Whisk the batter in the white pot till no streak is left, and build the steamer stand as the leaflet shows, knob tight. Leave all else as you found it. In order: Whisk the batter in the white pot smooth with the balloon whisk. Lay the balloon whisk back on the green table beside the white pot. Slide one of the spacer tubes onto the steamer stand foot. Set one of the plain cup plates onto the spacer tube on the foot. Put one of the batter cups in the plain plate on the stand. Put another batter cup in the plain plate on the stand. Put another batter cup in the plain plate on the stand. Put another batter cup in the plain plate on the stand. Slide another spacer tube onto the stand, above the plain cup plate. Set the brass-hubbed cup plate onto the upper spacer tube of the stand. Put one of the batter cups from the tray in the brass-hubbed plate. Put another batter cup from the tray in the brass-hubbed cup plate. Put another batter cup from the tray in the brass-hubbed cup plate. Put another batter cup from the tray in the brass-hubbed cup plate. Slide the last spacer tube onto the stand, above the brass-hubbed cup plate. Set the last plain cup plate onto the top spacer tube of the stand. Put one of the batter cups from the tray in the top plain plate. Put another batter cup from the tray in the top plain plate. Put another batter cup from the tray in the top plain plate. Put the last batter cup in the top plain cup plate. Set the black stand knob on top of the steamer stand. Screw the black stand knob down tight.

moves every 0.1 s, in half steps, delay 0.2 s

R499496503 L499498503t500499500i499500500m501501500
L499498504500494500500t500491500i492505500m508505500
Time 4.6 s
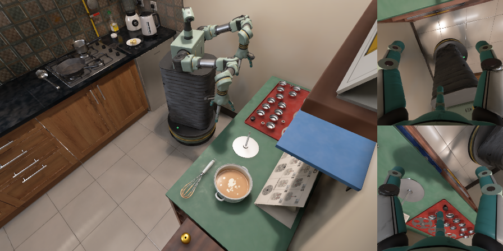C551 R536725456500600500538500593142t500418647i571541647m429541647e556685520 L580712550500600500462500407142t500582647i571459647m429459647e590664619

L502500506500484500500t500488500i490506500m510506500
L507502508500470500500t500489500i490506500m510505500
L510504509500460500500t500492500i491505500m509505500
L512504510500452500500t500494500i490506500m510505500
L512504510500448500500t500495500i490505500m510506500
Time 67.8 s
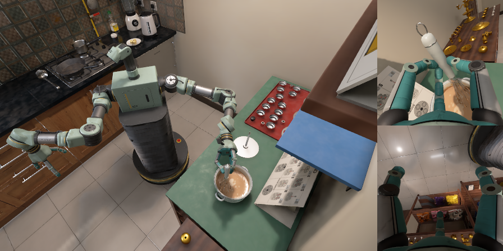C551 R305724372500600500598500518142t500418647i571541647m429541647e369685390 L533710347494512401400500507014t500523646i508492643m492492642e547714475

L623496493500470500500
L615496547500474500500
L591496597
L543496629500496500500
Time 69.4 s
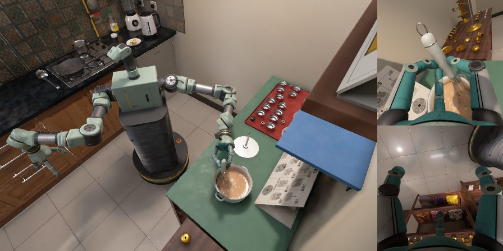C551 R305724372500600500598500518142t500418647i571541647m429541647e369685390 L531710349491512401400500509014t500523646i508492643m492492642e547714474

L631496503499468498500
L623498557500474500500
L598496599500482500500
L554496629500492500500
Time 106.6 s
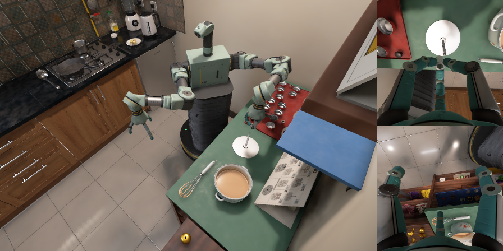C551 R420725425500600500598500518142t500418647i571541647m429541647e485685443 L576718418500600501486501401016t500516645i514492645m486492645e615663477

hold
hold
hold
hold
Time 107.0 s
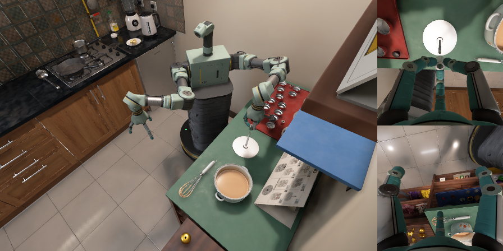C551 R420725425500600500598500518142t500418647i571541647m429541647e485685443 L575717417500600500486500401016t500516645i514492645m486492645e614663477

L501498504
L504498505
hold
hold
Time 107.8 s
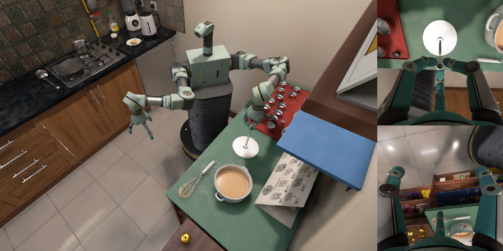C551 R420725425500600500598500518142t500418647i571541647m429541647e485685443 L576717418500600500486500401016t500516645i514492645m486492645e614663477

L501532504
L501538504
L501538504
L499538504
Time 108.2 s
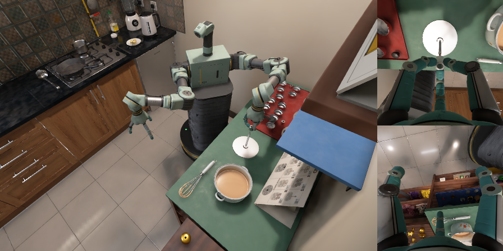C551 R420725425500600500598500518142t500418647i571541647m429541647e485685443 L576720418500600500486500401016t500516645i514492645m486492645e615665476

L501538502
L501540502
L501552502
L501564502
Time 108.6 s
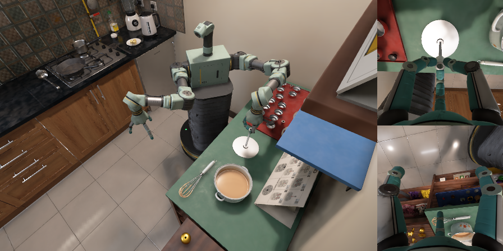C551 R420725425500600500598500518142t500418647i571541647m429541647e485685443 L576726418500600500486500401016t500516645i514492645m486492645e617668475

L501578502
L499588504
L501592504
L501592504
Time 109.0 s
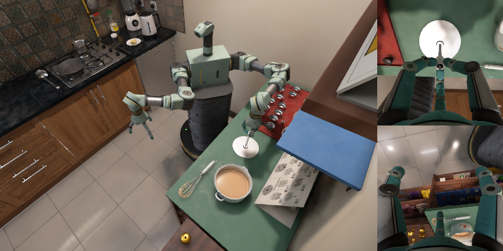C551 R420725425500600500598500518142t500418647i571541647m429541647e485685443 L576736418500600500486500401016t500516645i514492645m486492645e618675474

L501576504
L501554502
L501530502
hold
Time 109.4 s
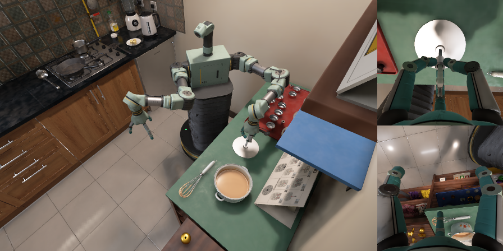C551 R420725425500600500598500518142t500418647i571541647m429541647e485685443 L576750418500600500486500401016t500516645i514492645m486492645e619683473

hold
hold
Li481510489m520509488
hold
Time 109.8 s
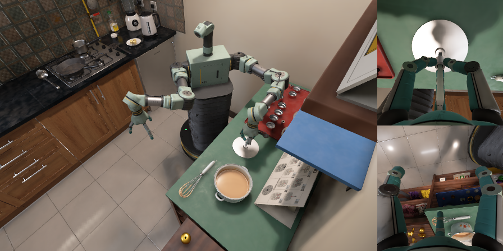C551 R420725425500600500598500518142t500418647i571541647m429541647e485685443 L576753418500600500486500401016t500516645i514492645m486492645e620684472

Lt500489495i485508492m515507492
Lt500496499i495503498m505503498
Lt500501500i501500500m499500500
Lt500502500i501499500m498499500
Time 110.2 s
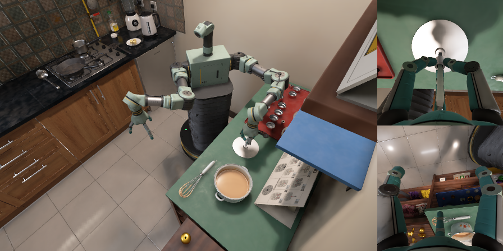C551 R420725425500600500598500518142t500418647i571541647m429541647e485685443 L576753418500600500486500401016t500516646i514492646m486492645e620684472

Lt500503499i502499499m497499499
Lt500504499i503498499m497498499
Lt500506500i506497500m495497500
Lt500506501i505497501m495497501
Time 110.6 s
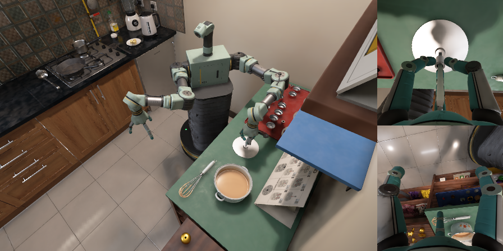C551 R420725425500600500598500518142t500418647i571541647m429541647e485685443 L576753418500600500486500401022t500519646i516491646m483491645e620684472

hold
Li502499501m498499501
L499496503
L499486503
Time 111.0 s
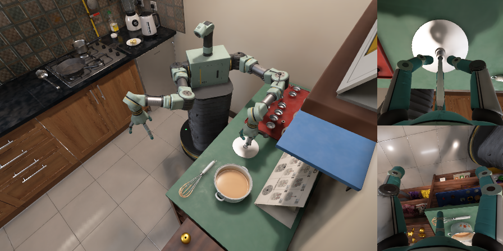C551 R420725425500600500598500518142t500418647i571541647m429541647e485685443 L576753418500600500486500401034t500525646i521488646m478488646e620684472

L499472503
L499444503
L499414503
L499388503
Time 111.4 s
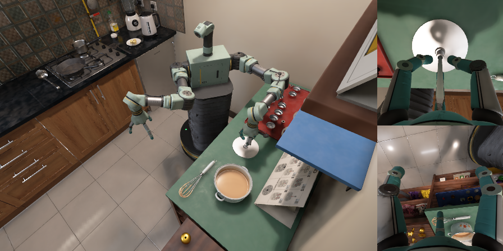C551 R420725425500600500598500518142t500418647i571541647m429541647e485685443 L576751418500600500486500401035t500525646i522488647m478487646e619682473

L504372505t500504500i503498500m497498500
L518372515
L541384525
L575422541
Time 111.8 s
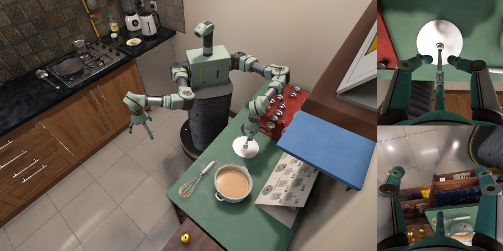C551 R420725425500600500598500518142t500418647i571541647m429541647e485685443 L576735418500600500486500401038t500527646i523487647m477486646e618672475

L603468554500498500500
L619516559
L623552557500496500500
L623574551
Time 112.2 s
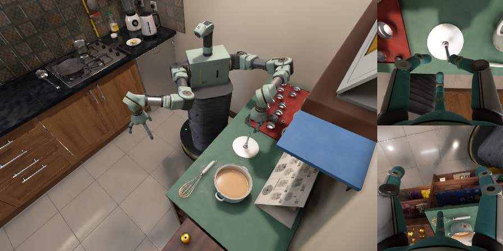C551 R420725425500600500598500518142t500418647i571541647m429541647e485685443 L586724423500600500486500401042t500529646i525486647m475485646e628667483

L623584545
L624584538500498500500
L629578532500498500500
L637570525
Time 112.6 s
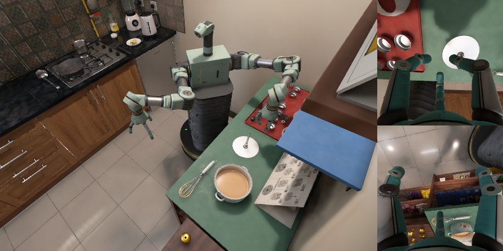C551 R420725425500600500598500518142t500418647i571541647m429541647e485685443 L604735430500600500488500401042t500529646i525486647m475485646e641674493

L643560518500498500500
L647550512
L650542507500498500500
L652534502
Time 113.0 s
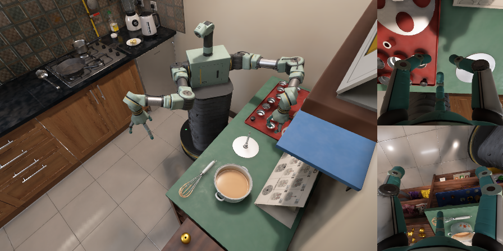C551 R421724425500600500598500518142t500418647i571541647m429541647e485685443 L624745433499600500489500401042t500529646i525486647m475485646e650680501

L651530500499498498500
L638522499499498498500
L617518500
L581510500
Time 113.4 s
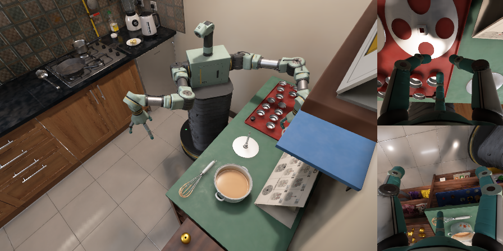C551 R421724425500600500598500518142t500418647i571541647m429541647e485685443 L647751433499600500489500401042t500529646i525486647m475485646e653684504

hold
hold
hold
hold
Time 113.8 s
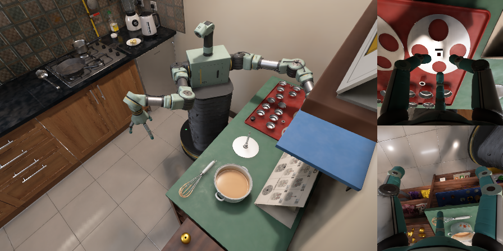C551 R421724425500600500598500518142t500418647i571541647m429541647e485685443 L660753433499600500490500400042t500529646i525486647m475485646e653686503

hold
hold
hold
L496496501
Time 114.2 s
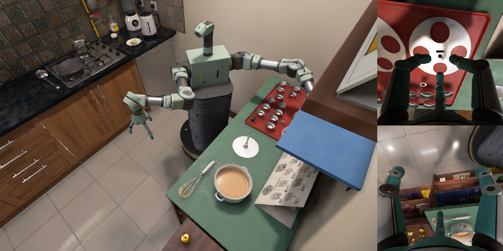C551 R421724425500600500598500518142t500418647i571541647m429541647e485685443 L660753433500600500490500400042t500529646i525486647m475485646e653686503

L494496502
hold
hold
hold
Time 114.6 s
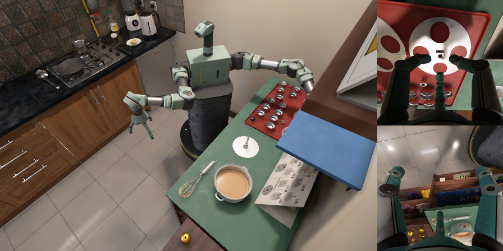C551 R421724425500600500598500518142t500418647i571541647m429541647e485685443 L660753433500600500490500400042t500529646i525486647m475485646e653686503

hold
L499526503500498500500
L499552504
L500570506
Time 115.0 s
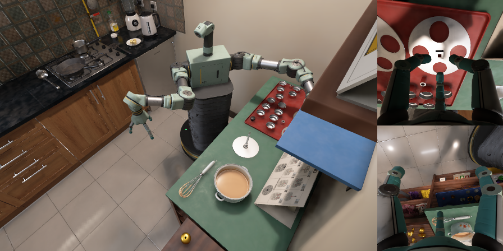C551 R421724425500600500598500518142t500418647i571541647m429541647e485685443 L660753433500600500490500400042t500529646i525486647m475485646e653686503

L499568504500498500500
L498548505
L497526503
hold
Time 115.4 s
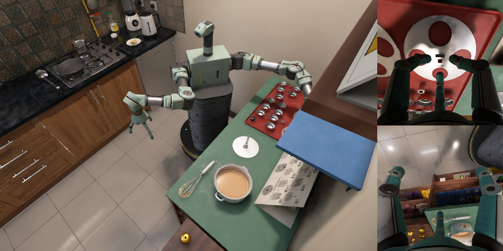C551 R421724425500600500598500518142t500418647i571541647m429541647e485685443 L660763433500600500491500400042t500529646i525486647m475485646e653692503

Lt500497500i496502500m503502500
Lt500489500i491505500m510506500
Lt500495499i493504498m507504498
Lt500499500i498501500m502501500
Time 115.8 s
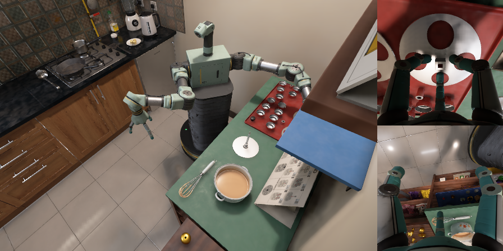C551 R421724425500600500598500518142t500418647i571541647m429541647e485685443 L660765433500600500491500400038t500527646i523487647m476486646e653692503

Lt500498500i498501500m502501500
Lt500490497i488507495m511506496
Lt500482492i478513487m522513488
Lt500479489i474516482m525515483
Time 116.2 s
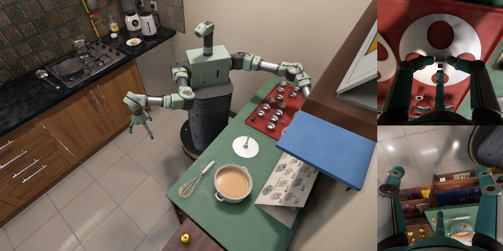C551 R421724425500600500598500518142t500418647i571541647m429541647e485685443 L660765433500600500491500400026t500522646i518490646m482490646e653692503

L499492503t500485493i482512489m516509490
L499474503t500489495i487509492m511506493
L497450503t500490495m510505494
L489424506i488509493m510505495
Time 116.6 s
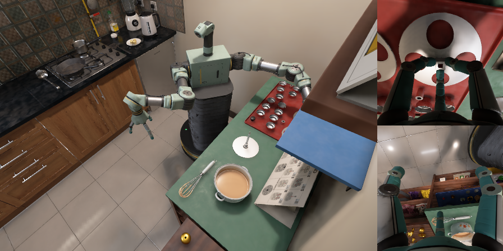C551 R421724425500600500598500518142t500418647i571541647m429541647e485685443 L660765433500600500491500400019t500519645i515491645m486492645e653692503

L474406511t500490496
L442412523499502498500t500488495i486511492m512506494
L409430535t500486494i484512490m515508492
L380450544500506500500t500485492i483513488m516509490
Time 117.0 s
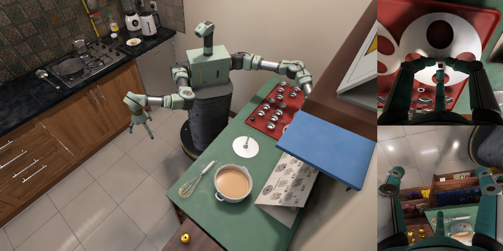C551 R421724425500600500598500518142t500418647i571541647m429541647e485685443 L658756434500600500491500400020t500520645i515490645m486492645e654686505

L363458546t500485493i483513489m515508491
L358456541500506500500t500486493
L355450536502506499500
L361434523500506500500
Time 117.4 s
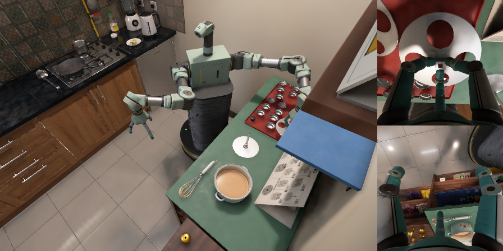C551 R421724425500600500598500518142t500418647i571541647m429541647e485685443 L642748440500600500489500401019t500519645i515491645m486492644e655682509

L367422510501506502500i484513490m514508492
L374410493501506502500
L379406478501506502500
L379408461500506500500
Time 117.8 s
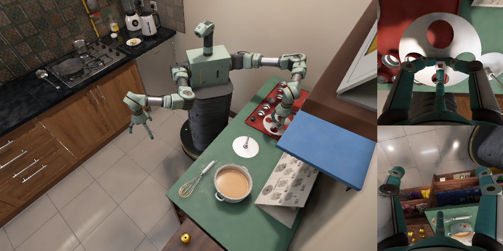C551 R421724425500600500598500518142t500418647i571541647m429541647e485685443 L621739443500600500486500401019t500519645i515491645m486492644e652676505

L381414448500506500500
L379426438
L378440427500506500500i485514490m514507492
L378458421
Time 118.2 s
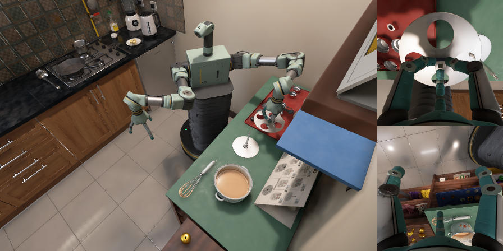C551 R421724425500600500598500518142t500418647i571541647m429541647e485685443 L604726437500600500483500401019t500519645i515491645m486492644e640668495

L378474417500506500500
L388488421
L403494433
L434496454
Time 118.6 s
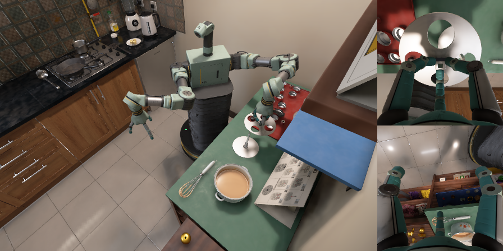C551 R420725425500600500598500518142t500418647i571541647m429541647e485685443 L586720425500600500481500402019t500519645i516491645m487492644e624664481

L463496475498502501500
L486496492m512508493
hold
hold
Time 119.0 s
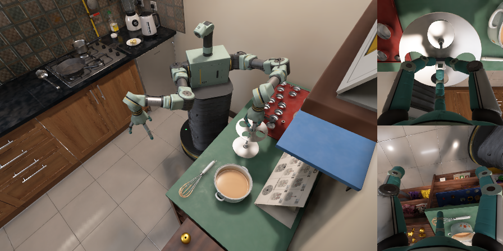C551 R420725425500600500598500518142t500418647i571541647m429541647e485685443 L576720417501600501480501402019t500519645i516491645m487492644e615665476

hold
hold
hold
hold
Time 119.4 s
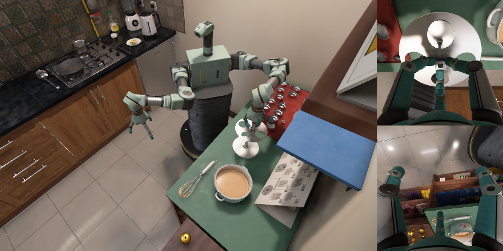C551 R420725425500600500598500518142t500418647i571541647m429541647e485685443 L575720417500600500479500402019t500519645i516491645m487492644e615665476

L504498505
hold
Li485515489
hold
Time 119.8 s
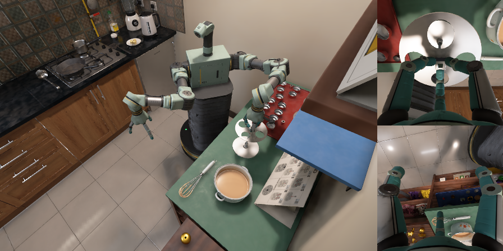C551 R420725425500600500598500518142t500418647i571541647m429541647e485685443 L576720417500600500479500402019t500519645i516491645m487492644e615665476

hold
L500508506497498499500
L499518509495496498500
L497528510
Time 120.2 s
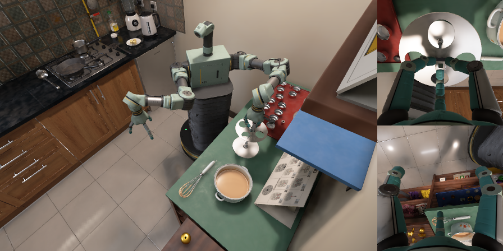C551 R420725425500600500598500518142t500418647i571541647m429541647e485685443 L576720417500600500479500402019t500520645i516492645m487492644e615665476

L498534507t501485492
L498536505
L499536503
L499536503t501484492i483515488
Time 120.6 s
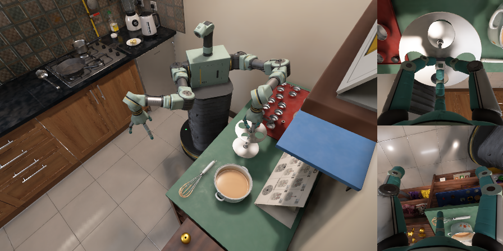C551 R420725425500600500598500518142t500418647i571541647m429541647e485685443 L576724418501600498481498402019t500520645i516492645m487492644e617668476

L501538502t501483492m513508493
L501542504t501483491i482515487m513508492
L501552504t501483491
L501568504t501483492m512508493
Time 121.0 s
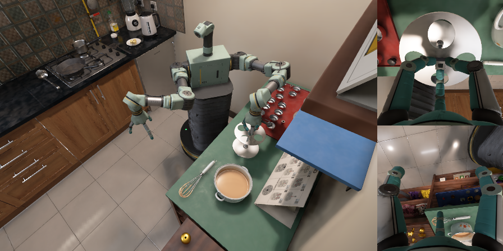C551 R420725425500600500598500518142t500418647i571541647m429541647e485685443 L575730418501600498481498402019t500520645i516492645m487492644e618671475

L501580502
L501588502
L501586502
L501570502
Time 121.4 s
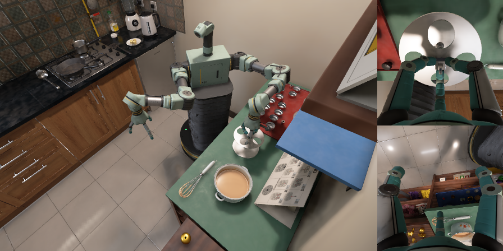C551 R420725425500600500598500518142t500418647i571541647m429541647e485685443 L575740418501600498481498402019t500520645i516492645m487493644e619678474

L501550502
L501528502
Lt501483491i483515488m511507493
hold
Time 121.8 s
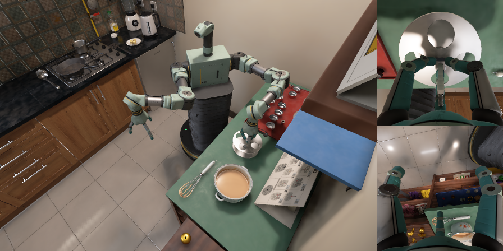C551 R420725425500600500598500518142t500418647i571541647m429541647e485685443 L575751418501600498481498402019t500520645i516492645m487493644e620684473

hold
hold
hold
Lt500491496i491508495m506504497
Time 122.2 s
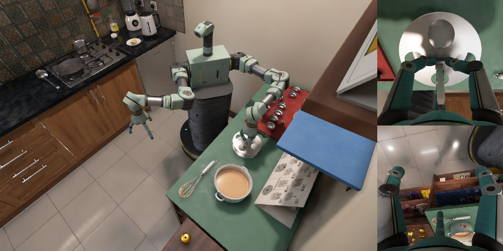C551 R420725425500600500598500518142t500418647i571541647m429541647e485685443 L575753418501600498481498402019t500519645i516492645m487493644e620684473

Lt500501500i499500500m501500500
Lt500502500i501499500m499499500
Lt500502500i502499500m498499500
Lt500503500i503499500m497498500
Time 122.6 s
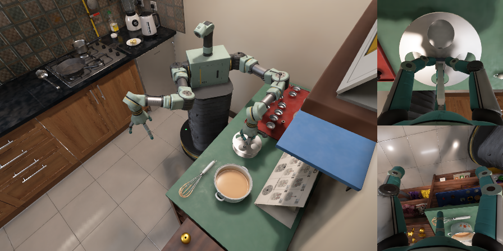C551 R420725425500600500598500518142t500418647i571541647m429541647e485685443 L575753418501600498481498402022t500521646i516490646m486492645e620684473

Lt500505500i506497500m493496500
Li506496500m492495501
Lt500504501i505497501
Lm496497502
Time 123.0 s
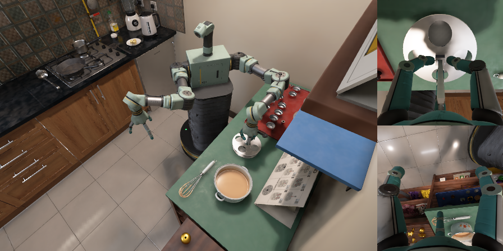C551 R420725425500600500598500518142t500418647i571541647m429541647e485685443 L576752418501600498481498402031t500525646i521488646m481489645e620684473

hold
L499492504t500501500i501499500m498499501
L499482504
L499462504
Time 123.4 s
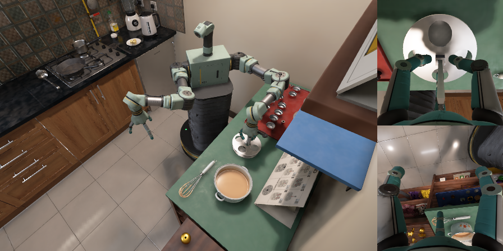C551 R420725425500600500598500518142t500418647i571541647m429541647e485685443 L576752418501600498481498402040t500528646i524486647m476486647e620684473

L499434504
L499406504
L499384504
L507374508t500509500i508496500m493496500
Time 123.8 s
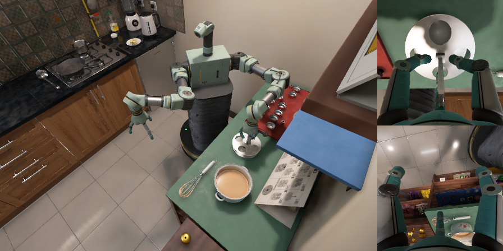C551 R420725425500600500598500518142t500418647i571541647m429541647e485685443 L575747418501600498481498402041t500529646i525486647m475486647e620680474

L518372515t500514500i512493500m488493500
L539392532501498502500i511494500
L571426555501496502500
L595466574501494502500
